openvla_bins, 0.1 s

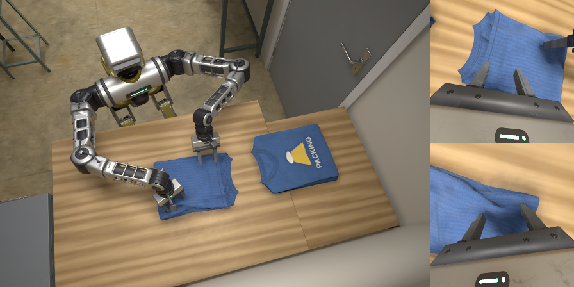R -167 245 1153, 15 55 82, -77 59 -25, 77. L -32 73 1172, 7 82 56, -97 19 -14, 53. Base. Camera 1223, 3 -38 -93

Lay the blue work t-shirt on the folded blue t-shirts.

125 129 125 125 135 137 166 115 126 130 127 130 126 123 128 128 128
